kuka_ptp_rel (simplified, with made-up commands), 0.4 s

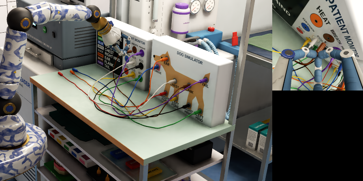R joints 12 6 14 93 -13 41 78, 619 -23 177, 65 -11 -75, 23 -91 33, 4, tips 0 -11 133, 9 5 131, -7 6 134. Torso joints 369. Base. Camera -543 -1580 842, 57 72 -40, 80 -60 5

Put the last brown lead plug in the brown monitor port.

PTP_REL {A1 -0.21, A2 0.56, A3 0.02, A4 -1.07, A5 -0.17, A6 0.07, A7 0.31}
GRIP(0.8)
